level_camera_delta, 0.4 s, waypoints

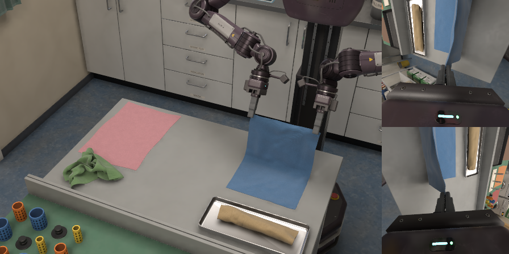R 198 1043 1390, -23 83 -50, -35 -55 -76, 1. L 406 1043 1294, -23 84 -50, 35 55 76, 2. Base. Camera 2069, -1 62 78, 100 1 0

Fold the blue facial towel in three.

R516538535513500495499 L516537535512500494498 B500500500
